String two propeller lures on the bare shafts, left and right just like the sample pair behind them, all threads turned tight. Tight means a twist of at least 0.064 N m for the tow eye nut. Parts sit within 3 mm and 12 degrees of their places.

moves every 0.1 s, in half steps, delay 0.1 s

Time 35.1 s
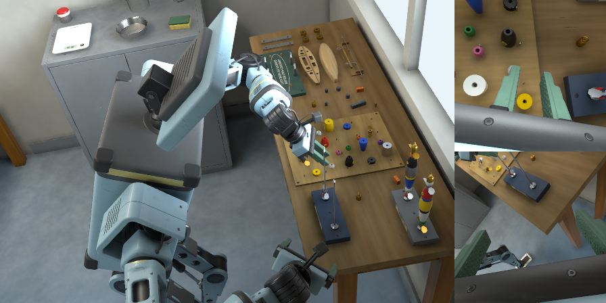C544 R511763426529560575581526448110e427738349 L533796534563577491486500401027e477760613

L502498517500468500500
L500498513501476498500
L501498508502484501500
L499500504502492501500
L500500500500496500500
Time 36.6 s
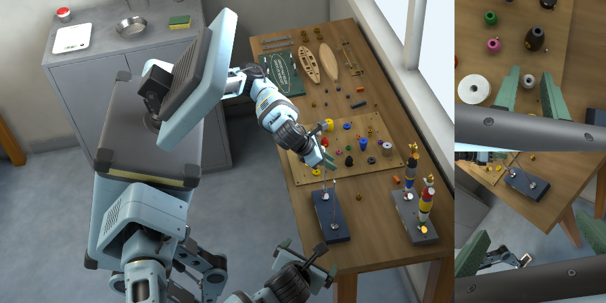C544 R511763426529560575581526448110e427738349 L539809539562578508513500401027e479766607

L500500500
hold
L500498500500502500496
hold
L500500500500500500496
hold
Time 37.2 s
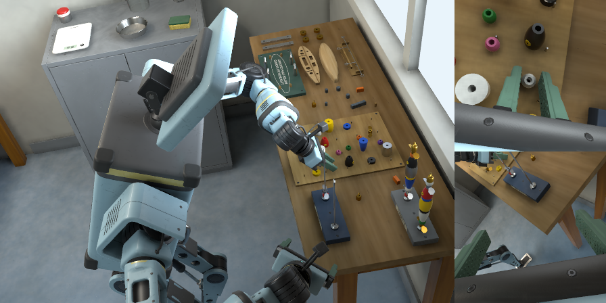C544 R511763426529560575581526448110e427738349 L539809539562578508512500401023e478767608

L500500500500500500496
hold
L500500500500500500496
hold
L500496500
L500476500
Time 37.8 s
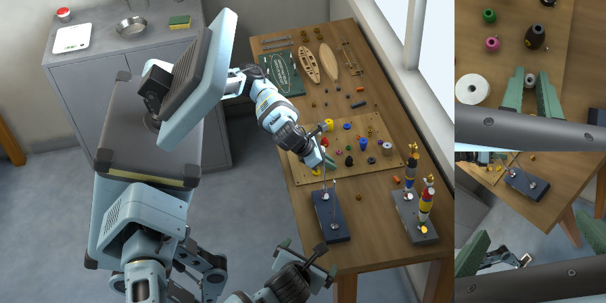C544 R511763426529560575581526448110e427738349 L539809539562578508512500401017e478767607

L500452497
L497432485500504500500e518468497
L494422472500510500500e523464490
L493412461500514500500e528462484
L489408456500516500500e530460478
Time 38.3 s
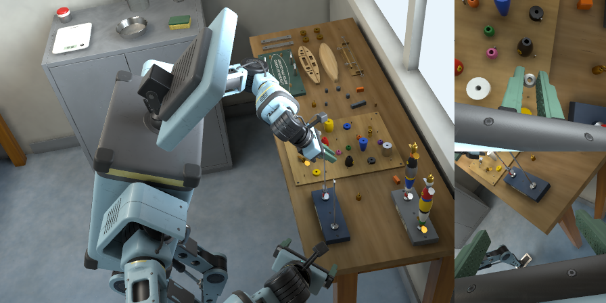C544 R511763426529560575581526448110e427738349 L538796536563577506509500400017e481761607

L489406453500516500500e533458475
L489406453500516500500e531456471
L489406453502518501500e531454468
L489404453500518500500e529450467
L489408453499516502500e529452464
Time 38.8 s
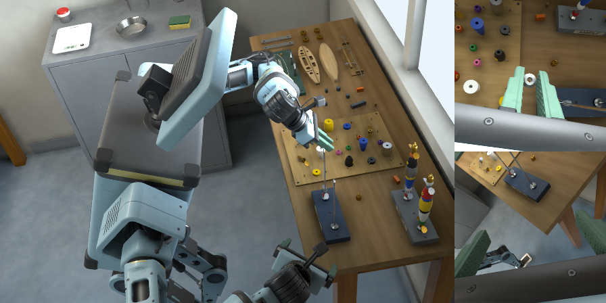C544 R511763426529559575581526448110e426738349 L534771524563577496493501400017e490749600

L487410452500516500500e527446463
L485424445500518500500e521436463
L485448439500516500500e519442464
L487476446500512500500
L488502460500510500500
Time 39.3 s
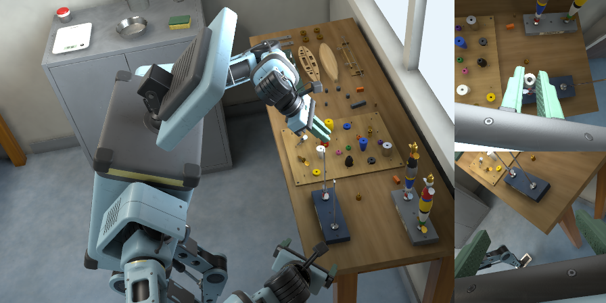C544 R511763426529559575581526448110e427738349 L530749510562578486478501402017e496734590

L495506478
hold
hold
hold
hold
L499512502
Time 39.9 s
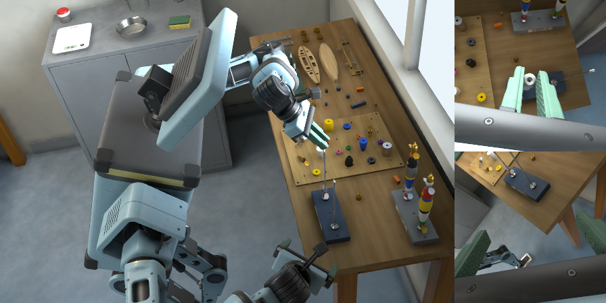C544 R511763426529560575581526448110e427738349 L529750505561578484474501404017e497734586

L499524502
L500530503
L502534501
L500554500
L500572500
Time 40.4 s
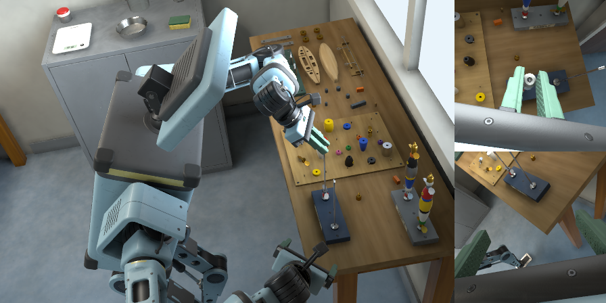C544 R511763426529560575581526448110e427738349 L529756505561578484474501404017e497738587

L500584500e491544511
L500586500e490544513
L500588500e490546510
L500588500e488548508
L500582500e487546507
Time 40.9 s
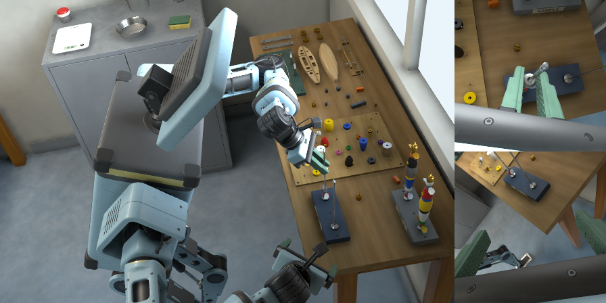C544 R511763426529560575581526448110e427738349 L529778505561578484474500403017e495749589

L500576500e486542504
L500560500e489532504
L500540500e492520504
L498520499
hold
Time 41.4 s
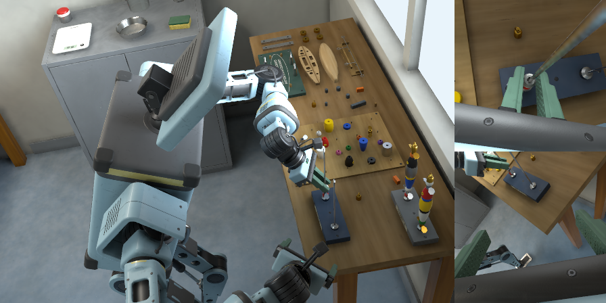C544 R511763426529560575581526448110e427738349 L529795505561578484474500403016e492759590

hold
L500500500
L500500500500500500521
hold
hold
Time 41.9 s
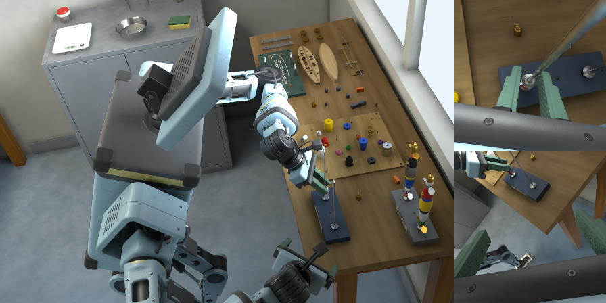C544 R511763426529560575581526448110e427738349 L529796505561578484474500403030e492759590

hold
L496500502
L477500507
L458498518
L464492538
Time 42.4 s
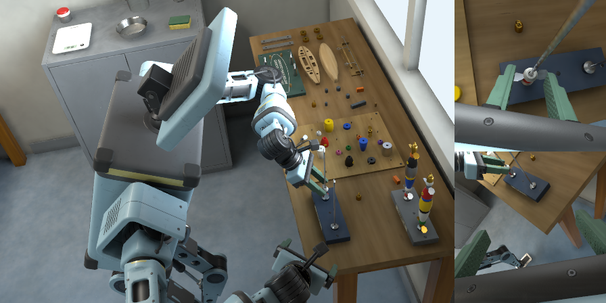C544 R511763426529560575581526448110e427738349 L526796506561578484474500403037e491760591

L490484561
L527480572e467470571
L554480576499500502500e466464568
L567482576
L569488578
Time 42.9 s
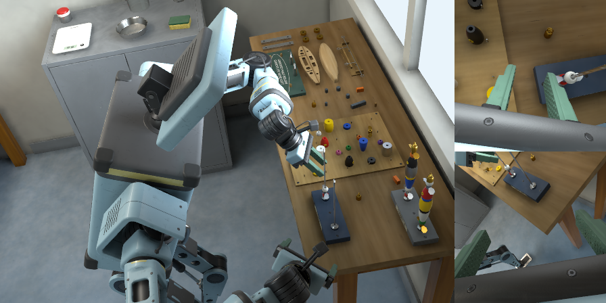C544 R511763426529560575581526448110e426738349 L530792523561578484474500403037e484755606

L569492578
L566502578
L567510576
L567516576e477490523
L561520571
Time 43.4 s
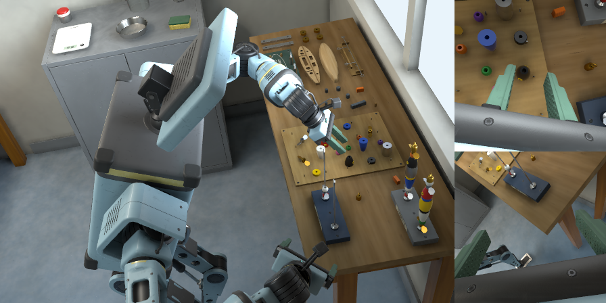C544 R511763426529560575581526448110e427738349 L549792543561578483474500404037e476751617

L556518565
L543516549
L529508534
L515504517
hold
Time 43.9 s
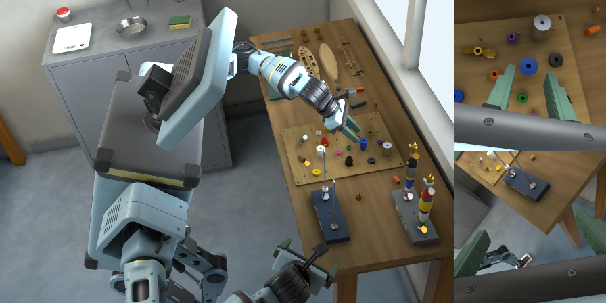C544 R511763426529560575581526448110e427738349 L561796556561578483474500403037e473751620

hold
hold
L516512492
L533524488
L527530488
L514526496
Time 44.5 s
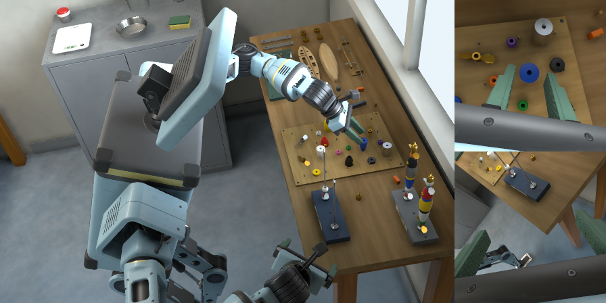C544 R510763426529560575581526448110e426738349 L564798555561578483474500403037e475752617

L503516500
L499504502
hold
hold
L500500500500500500496
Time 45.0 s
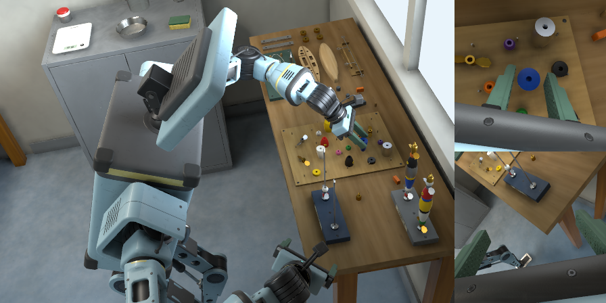C544 R511763426529560575581526448110e427738349 L566802554561578483474500403037e476754616

hold
L500500500500500500496
hold
L500500500500500500496
hold
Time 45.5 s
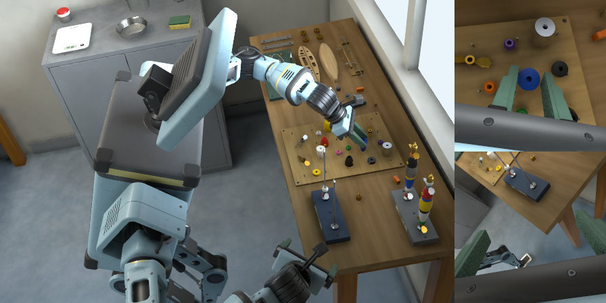C544 R511763426529560575581526448110e427738349 L566802554561578483474500403029e476754616

L500500500500500500496
hold
L500496500500500500496
L500474497
L498450493e505474504
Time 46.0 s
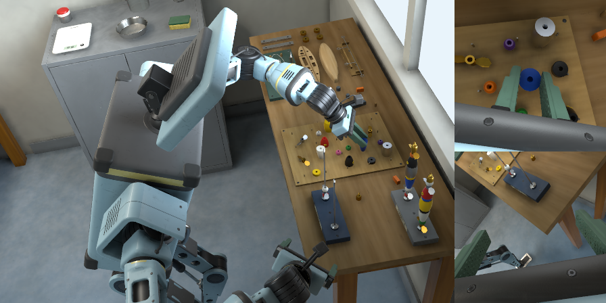C544 R511763426529560575581526448110e427738349 L566801554561578483474500403025e476754616

L485436478
L471432459
L462426444
L457426438
L454424435
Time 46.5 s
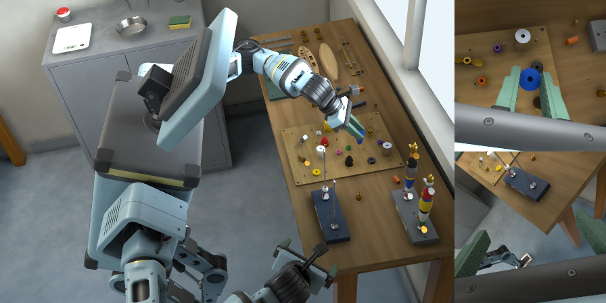C544 R511763426529560575581526448110e427738349 L560785547561578483474500403025e478748615

L454426435e527464476
L454426435e528460474
L454426435
L454426435
L456426437
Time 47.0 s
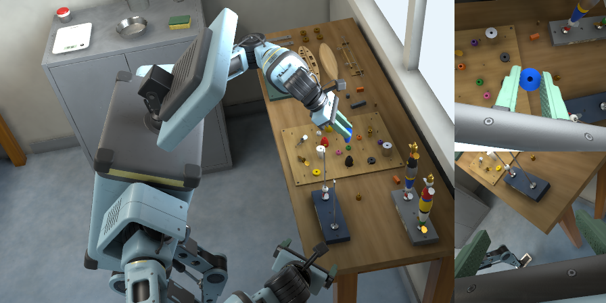C544 R511763426529560575581526448110e427738349 L547765530561578483474500404025e485739609

L457426435
L456426434
L456436434e528450443
L456452437e522454446
L462474449
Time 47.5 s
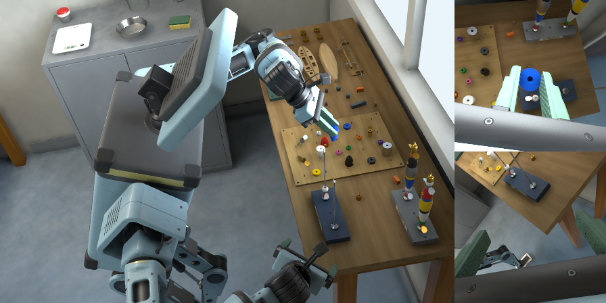C544 R511763426529560575581526448110e427738349 L535746513561578483474500404025e493727595

L473490463
L487498482500500500500
L497498495
hold
hold
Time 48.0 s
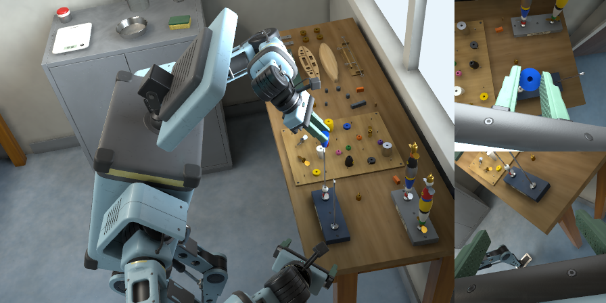C544 R511763426529560575581526448110e427738349 L528742505561578484474500404025e496723587

L500514500
L497528500
L497538500
L500544500
L500564500
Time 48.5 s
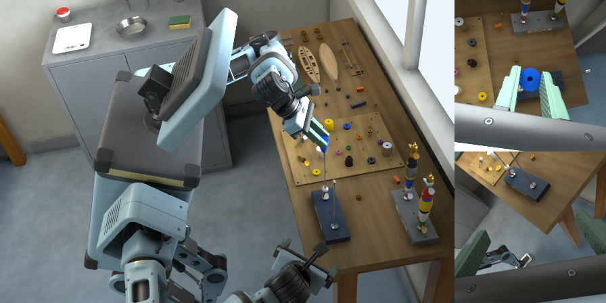C544 R511763426529560575581526448110e427738349 L528748505561578484474500404025e496726588

L500584500
L500596500e497550510
L500598500e495550509
L500596500e495552506
L500592500e495552506
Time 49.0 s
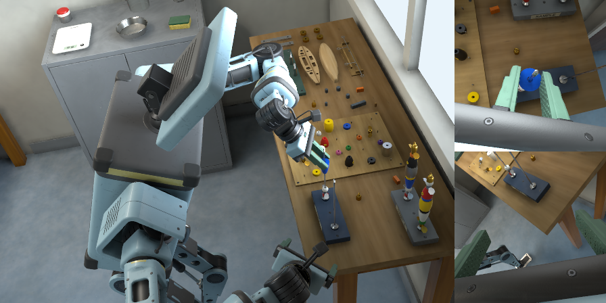C544 R511763426529560575581526448110e426738349 L528772505561578484474500403025e496738590

L500570500
L499548502
L500524500
hold
hold
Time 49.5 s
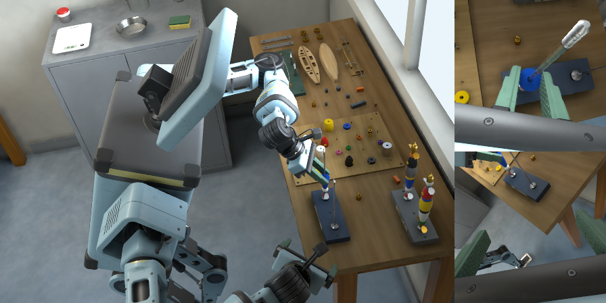C544 R511763426529560575581526448110e427738349 L529785505561578484474500403025e495747590

hold
L500498500500500500510
hold
hold
hold
L486500504
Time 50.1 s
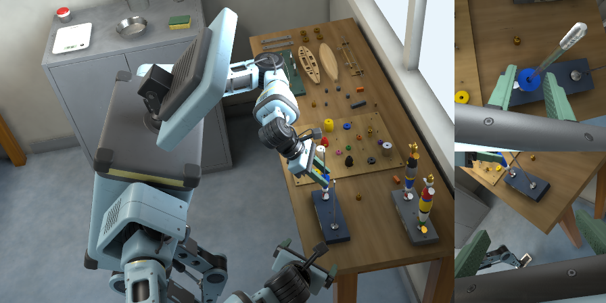C544 R511763426529560575581526448110e427738349 L529785504561578484474500403035e495747590

L464500510
L450504524
L447512544
L462522567e462504567
L490530584e445502584
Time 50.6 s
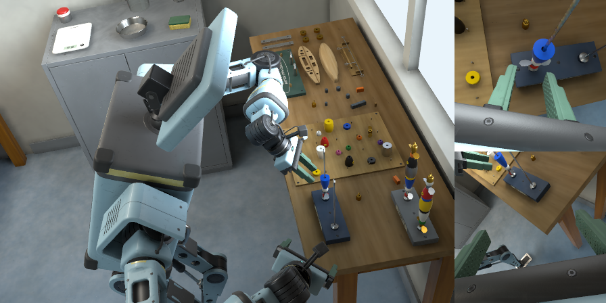C544 R511763426529559575581526448110e427738349 L518787512561578484474500403035e492749596

L506532589e435502588
L509532584e432502579
L509526569
L507520549
L505512529
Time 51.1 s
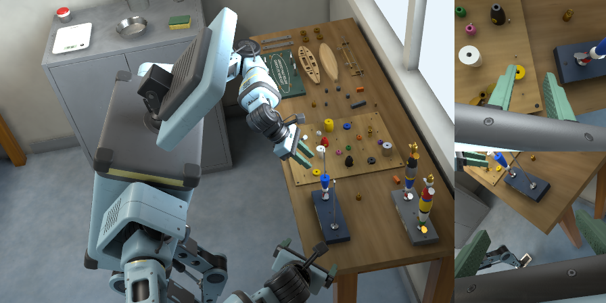C544 R511763426529559575581526448110e426738349 L520795533561578484474500403035e477749616

L501504511
L500502503
hold
L500500500
L507512498
L521532493
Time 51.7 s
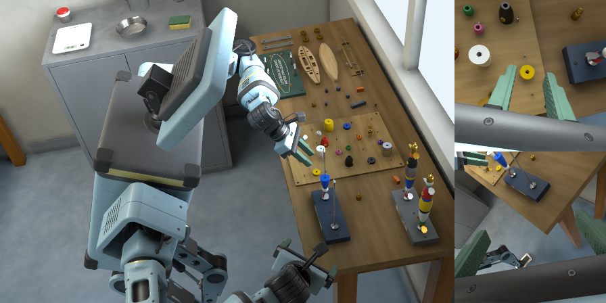C544 R511763426529560575581526448110e427738349 L520796535561578484474500403035e473749620

L526546493
L522548495
L512544497
L506536499e501512496
L500524500
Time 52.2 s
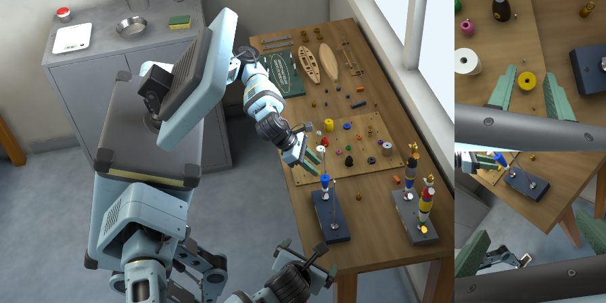C544 R511763426529560575581526448110e427738349 L526806534561578484474500403035e474755617

hold
hold
L500500500
hold
L500500500500500500496
L500500500
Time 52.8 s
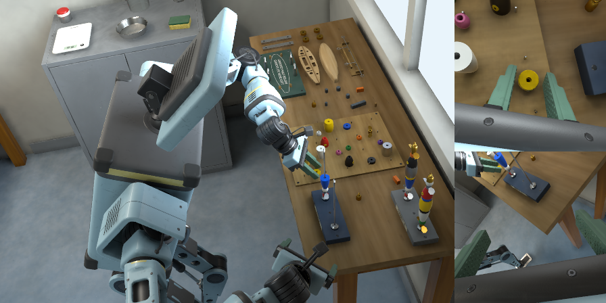C544 R511763426529560575581526448110e427738349 L526809534561578484474500403035e474756617

L500500500500500500496
hold
L500500500500500500496
hold
L500500500500500500496
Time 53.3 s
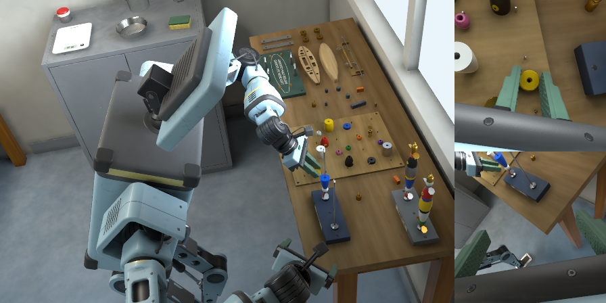C544 R511763426529560575581526448110e427738349 L526809534561578484474500403024e474756617

hold
L500488500
L500466500
L500440500
L503422500
L503410500e509450505
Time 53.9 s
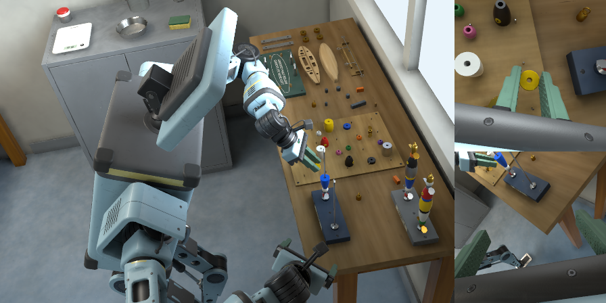C544 R511763426529560575581526448110e427738349 L525800534561578484474500403024e475753617

L501402498e510444503
L502398491e515446494
L503400480e524450483
L506404467e534450471
L509410453e543452455
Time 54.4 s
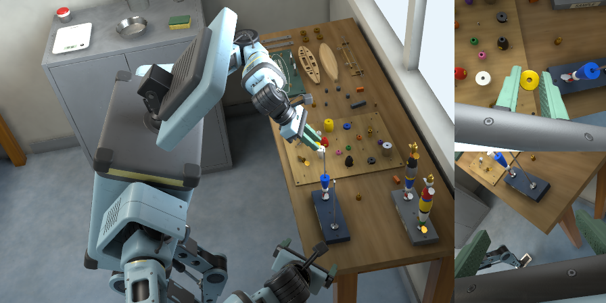C544 R511763426529560575581526448110e427738349 L526774531561578484474500404024e478740616

L509414441e548452443
L508420435e547452435
L509432431e544456432
L509446428
L508462435
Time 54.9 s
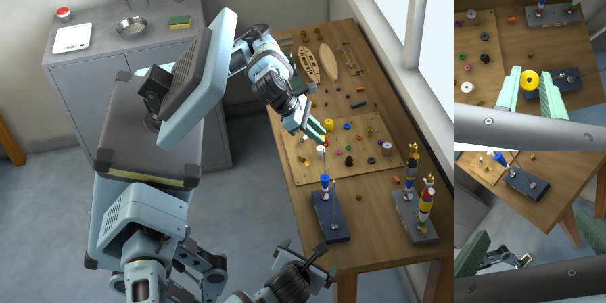C544 R511763426529560575581526448110e427738349 L528754514560578484474500404024e490727601

L507480449
L505494468
L503500487
hold
hold
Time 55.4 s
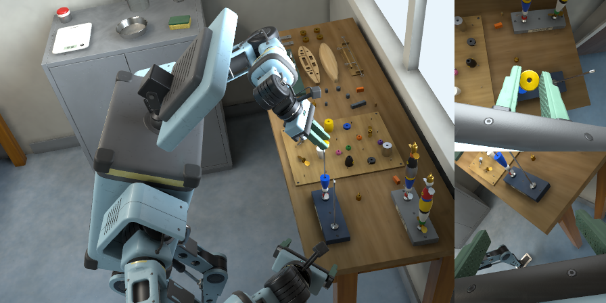C544 R511763426529560575581526448110e427738349 L529750505561578484474500404024e495723589

hold
hold
L498514499
L498528499
L498536499
L500542500
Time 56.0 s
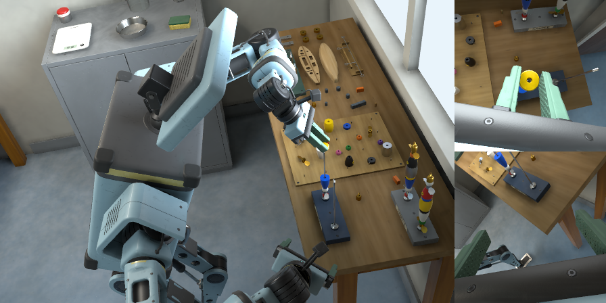C544 R511763426529560575581526448110e427738349 L528753505561578484474500403024e496725589

L500564500e501530506
L499584502e499540507
L499592502e499550507
L500588500e499550504
L500572500e499540502
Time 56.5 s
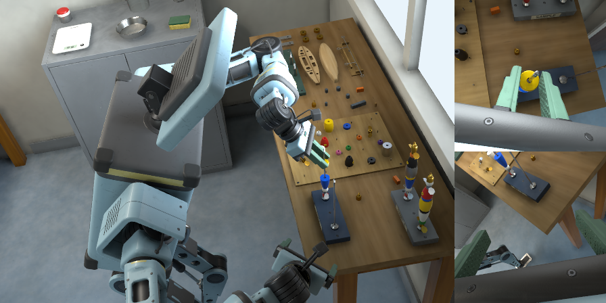C544 R511763426529560575581526448110e426738349 L528771505561578484474500403024e496734590

L498548499
L498524499
hold
L500500500
hold
L500500500500500500518
